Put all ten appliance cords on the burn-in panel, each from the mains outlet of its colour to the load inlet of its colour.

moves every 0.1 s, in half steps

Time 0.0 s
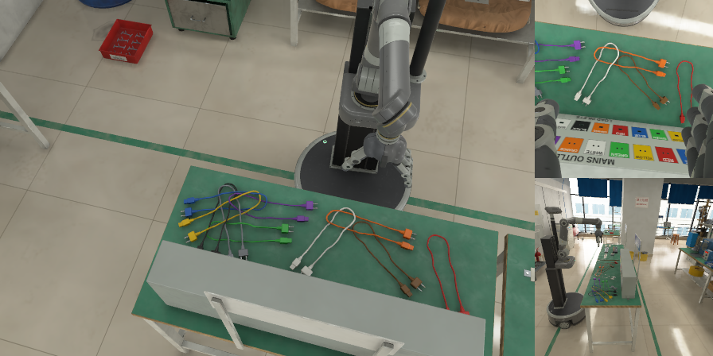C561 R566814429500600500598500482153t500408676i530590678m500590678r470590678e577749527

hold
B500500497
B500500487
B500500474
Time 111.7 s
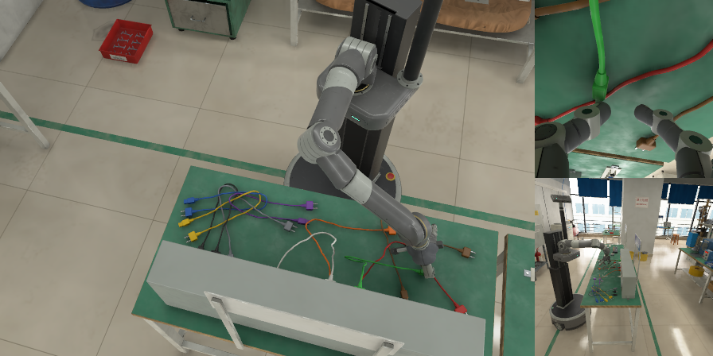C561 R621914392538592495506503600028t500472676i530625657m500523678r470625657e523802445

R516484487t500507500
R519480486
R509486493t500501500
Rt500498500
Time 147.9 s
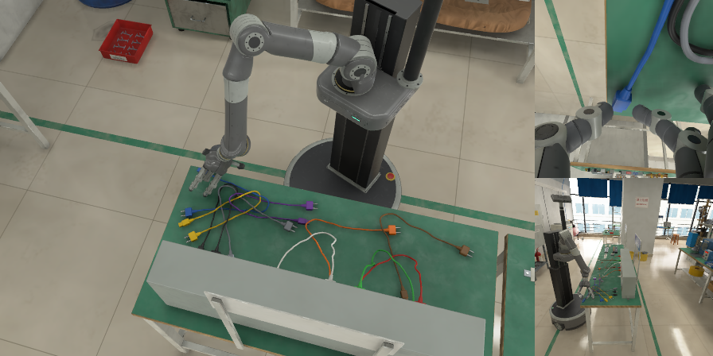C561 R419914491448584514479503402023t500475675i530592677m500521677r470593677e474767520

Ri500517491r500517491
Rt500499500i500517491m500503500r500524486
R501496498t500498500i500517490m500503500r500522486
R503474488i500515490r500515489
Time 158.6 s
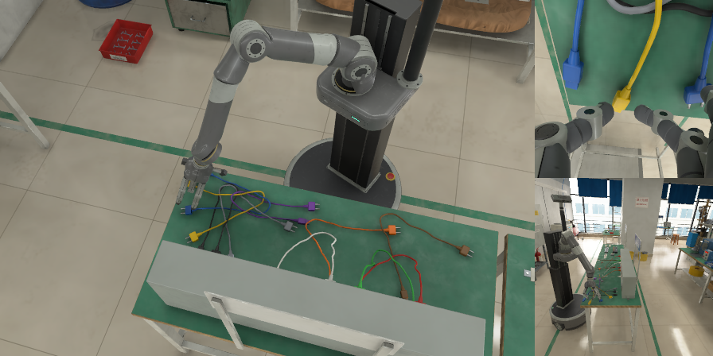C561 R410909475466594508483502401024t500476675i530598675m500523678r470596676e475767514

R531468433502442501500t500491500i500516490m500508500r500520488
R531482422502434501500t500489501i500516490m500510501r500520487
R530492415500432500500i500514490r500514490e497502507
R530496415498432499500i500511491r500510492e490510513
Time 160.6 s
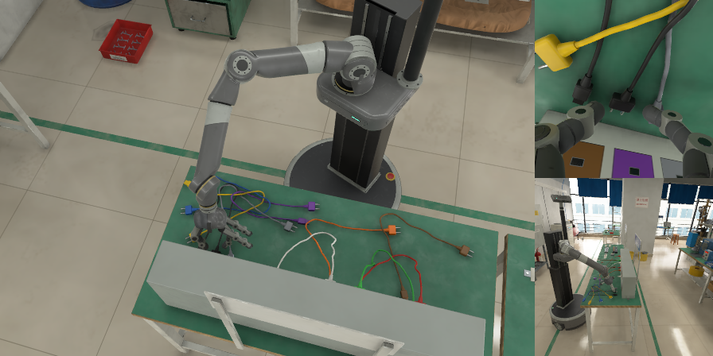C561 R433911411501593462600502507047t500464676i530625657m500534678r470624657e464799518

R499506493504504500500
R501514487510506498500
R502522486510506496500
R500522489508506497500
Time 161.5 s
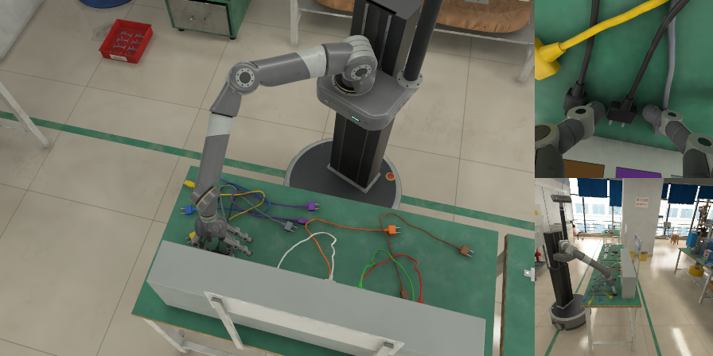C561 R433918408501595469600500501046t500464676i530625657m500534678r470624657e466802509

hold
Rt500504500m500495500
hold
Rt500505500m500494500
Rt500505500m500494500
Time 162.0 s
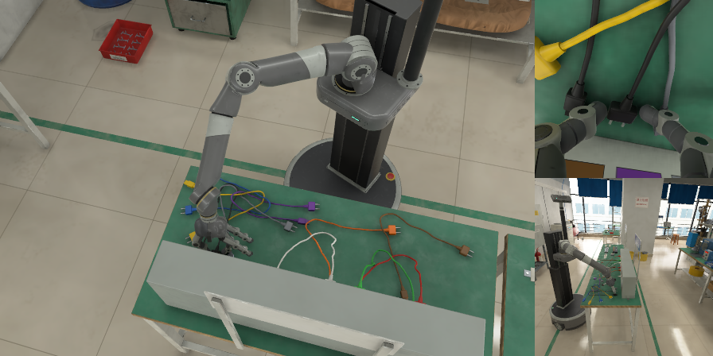C561 R433918408501595469600500502038t500468676i530625657m500529678r470624657e466802509

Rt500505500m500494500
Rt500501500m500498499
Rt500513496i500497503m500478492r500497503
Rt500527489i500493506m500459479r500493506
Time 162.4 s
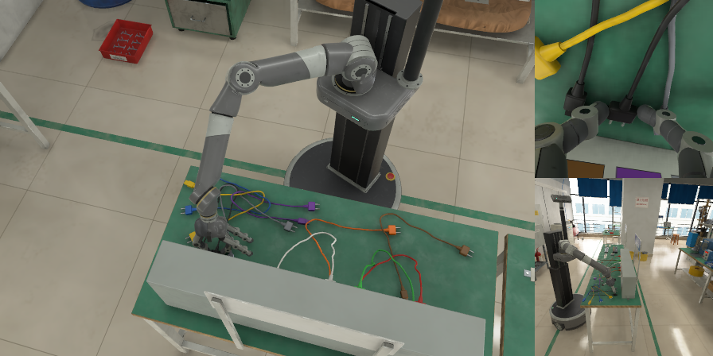C561 R433918408501595469600500502033t500470676i530624657m500526678r470624657e466802509

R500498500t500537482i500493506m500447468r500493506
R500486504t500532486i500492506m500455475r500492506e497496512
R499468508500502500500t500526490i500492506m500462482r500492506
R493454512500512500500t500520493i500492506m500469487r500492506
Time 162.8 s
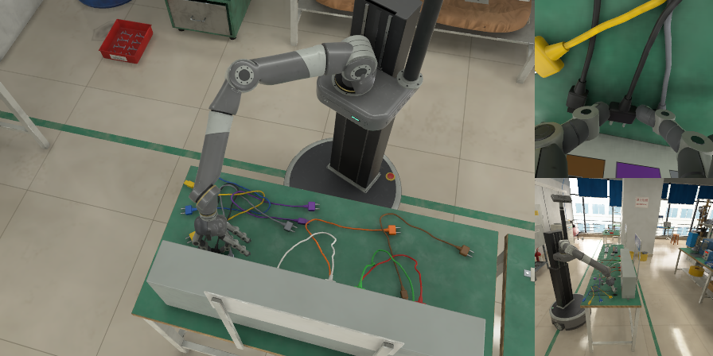C561 R433915409500595469600500501030t500471675i530615665m500524677r470614665e465800511

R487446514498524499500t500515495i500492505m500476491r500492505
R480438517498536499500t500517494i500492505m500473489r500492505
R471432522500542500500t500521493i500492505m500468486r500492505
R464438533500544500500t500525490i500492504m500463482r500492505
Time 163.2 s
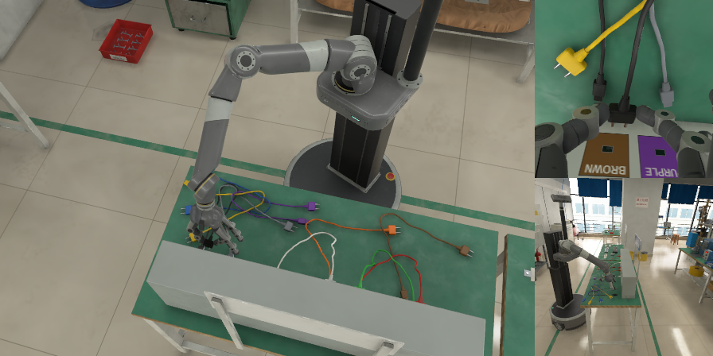C561 R428901413493595469597500476030t500471675i530605672m500524677r470605672e467787514

R461446542499546502500t500529488m500458478
R456458553499546502500t500532486i500496502m500453474r500497501e514450523
R455470559499546502500t500535484i500496502m500449470
R457484566500546500500i500496502r500499500
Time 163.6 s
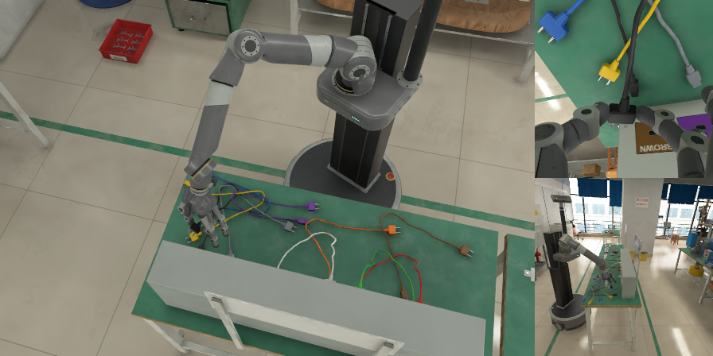C561 R419892424481594473582500443029t500472675i530598675m500524677r470599675e470776519

R460492568499546502500i500497501r500497501
R468502571501546503500i500498501m500450470r500496502
R473508573501544503500
R477512575499546502500e510476507
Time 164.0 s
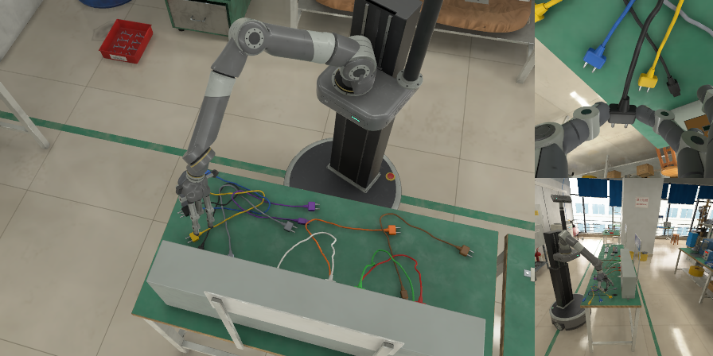C561 R410892440471594481558501418029t500472675i530595676m500524677r470595676e473768520

R479518576499546502500
R483532571502546501500
R487542562502546501500
R492556551501544503500
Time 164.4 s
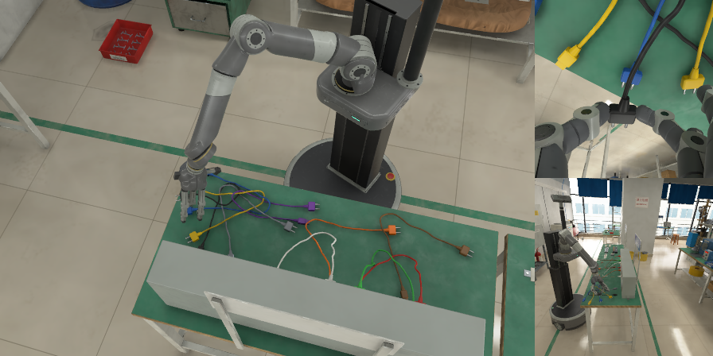C561 R406898456465593492526501403029t500472675i530595677m500524677r470595677e475766519

R496564540501542503500
R499562528502536501500e491534466
R500554520502526501500e489536476
R499542513501514503500
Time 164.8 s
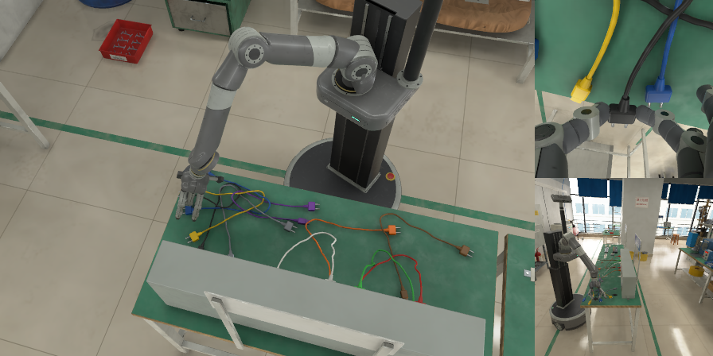C561 R405911463464593502499502400029t500472675i530595677m500524677r470595677e473773512

R502532505
R502516501
Rt500533485i500499500m500452473r500499500
Rt500528488i500497501m500459479r500497501
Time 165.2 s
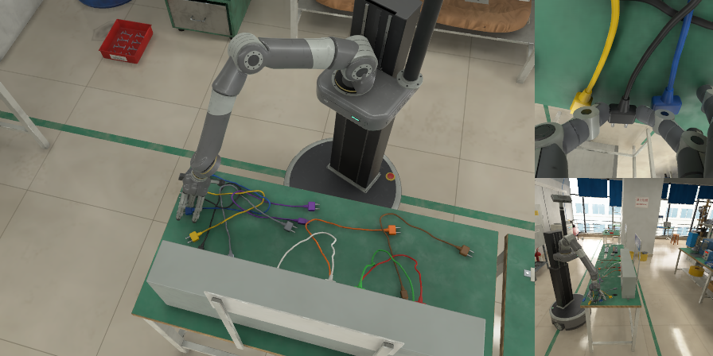C561 R405916464463593503497502400029t500472675i530594677m500524677r470594677e472775510

Rt500523492i500495502m500466485r500495502
Rt500517494i500495502m500474490r500495502
R500500500t500515495i500498500m500476491r500498500
Ri500501499r500502499
hold
Rt500516495i500503499r500504499
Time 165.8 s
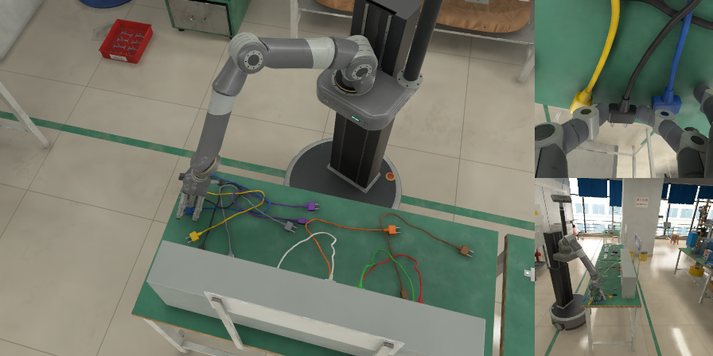C561 R405916464463593503497502400030t500471675i530592677m500524677r470592677e472775510

hold
Rt500513496m500481493
Rt500505499i500499500m500492498r500499500
Rt500499500m500501500r500498500
Rt500498500m500502500
Rt500497500m500502500
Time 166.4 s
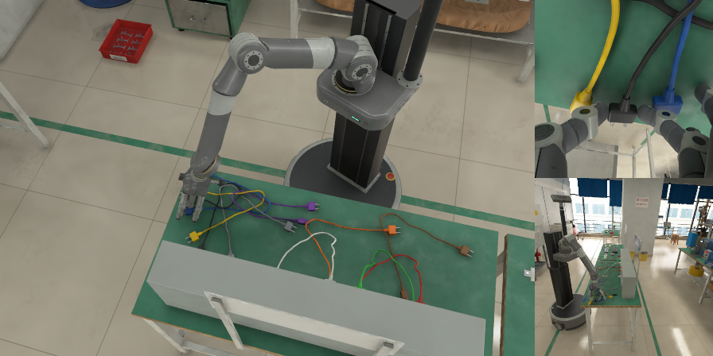C561 R405916464463593503497502400035t500469675i530592677m500527678r470592677e472775510

Rm500502500
Rt500498500i500502499m500502500r500502499
hold
R500498500t500498500m500503500r500502500
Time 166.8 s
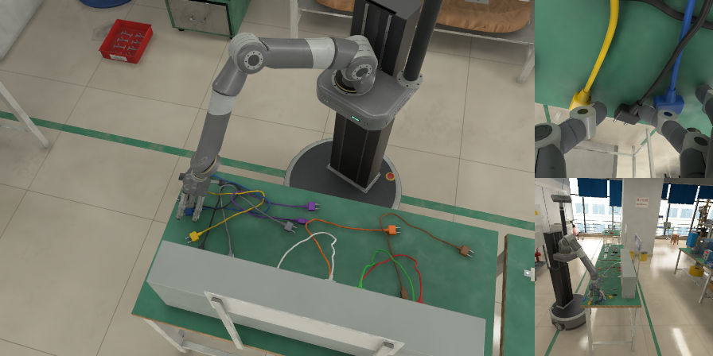C561 R405916464463593503497502400039t500467675i530593676m500529678r470593676e472775510

R505476498r500501500
R510448498500498500500
R513430505499478502500i500514493m500502500r500514493
R513428516498452506500t500499500i500520489m500503500r500517491
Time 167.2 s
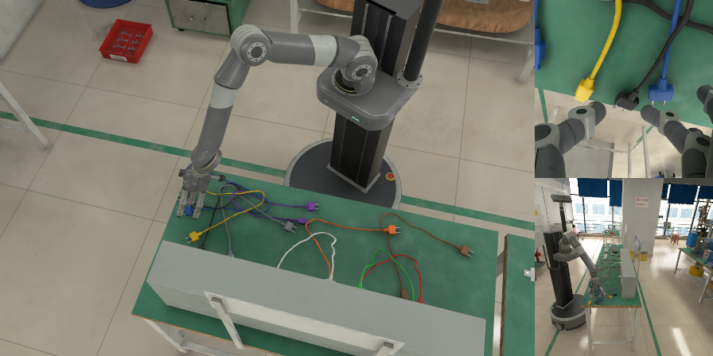C561 R407906464462592500504501400043t500466675i530597675m500531678r470597675e475767513

R525434517497440507500t500498500i500522487r500517490e528432568
R542444509497438507500i500516489r500516489
R559464495495438507500i500510493r500514490
R569482481493436506500i500506495r500509492
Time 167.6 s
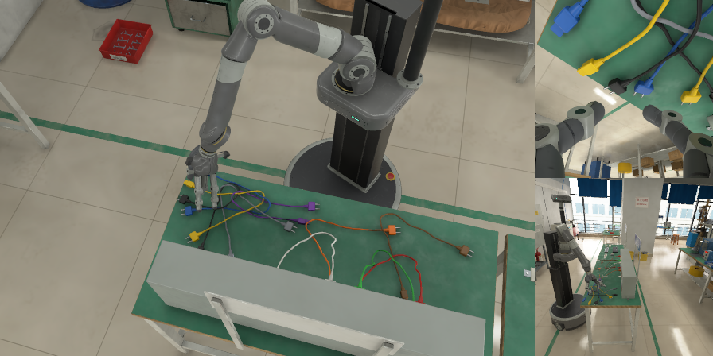C561 R416894465461590479549501413047t500464675i530621660m500534678r470620661e482753525

R573496477494436504500i500504497r500504496
R574502473492436503500r500504497
R574504473492438503500i500504496r500503497
R572502474490438502500i500503497r500504496
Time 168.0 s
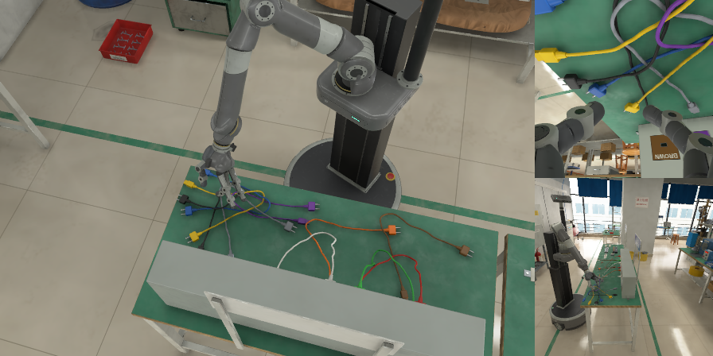C561 R432893459473587458584500446047t500464675i530623659m500534678r470623659e483752534

R573502470491436501500r500502498e497502507
R572502470491436501500i500503497e497502492
R571504471490438498500e497504481
R569502471490438498500e494508474
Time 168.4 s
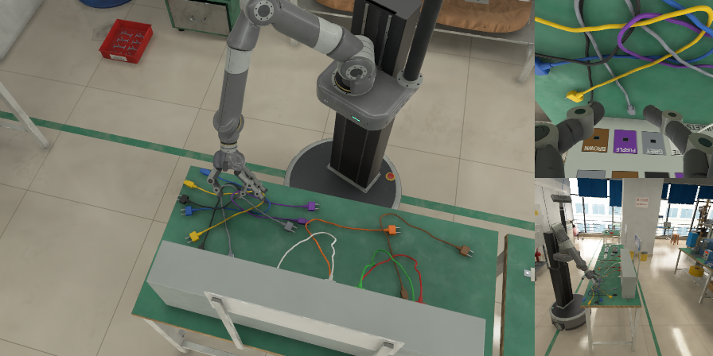C561 R449893453497583445600498491047t500464675i530622659m500534678r470625657e482752534

R570502469491436496500e491512470
R568502468491436496500
R568502468492438494500
R569502466493438495500
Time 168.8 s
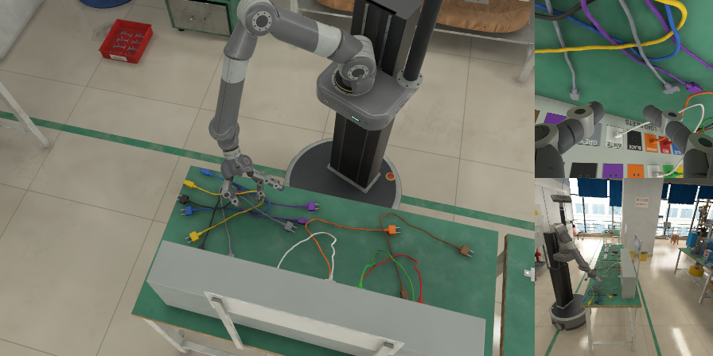C561 R465893446526579445592497539047t500464675i530622659m500534678r470625657e480755527

R571504465494438493500
R569506466494438493500e485538448
R564518466495438491500
R559534469495438491500e488558417
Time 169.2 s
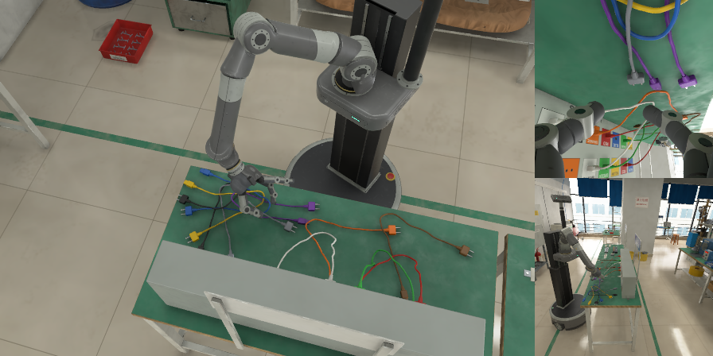C561 R481895439553575461563496578047t500464675i530622659m500534678r470625657e477763514

R543552475497440492500e494568402
R527560481499446493500e497578405
R515556491500460494500e497572431
R506546496499476497500e500554454
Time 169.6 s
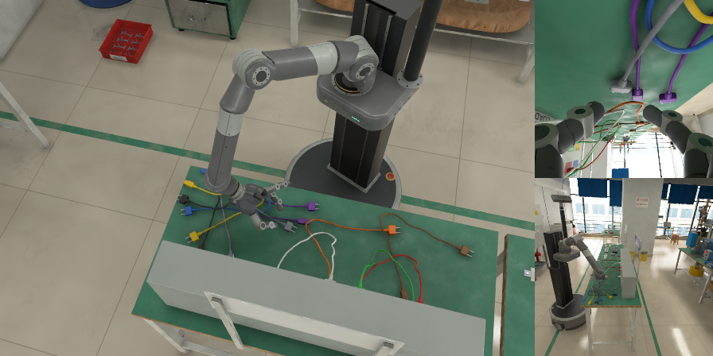C561 R488907436569571485527494596047t500464675i530622659m500534678r470625657e476779495

R503526499498488499500e502528475
R500508500
hold
hold
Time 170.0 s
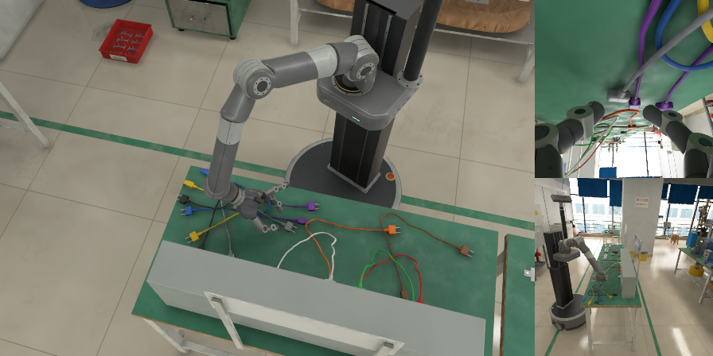C561 R488910436570571489521495598047t500464675i530622659m500534678r470625657e476783492

R505500498501500509500t500503500i500502498m500497500
R511500494504500517500t500504500m500495500e528462475
R514500493504500521500t500504500m500495500e545448460
R515500491504500526500t500504500i500503497m500495500e549444462
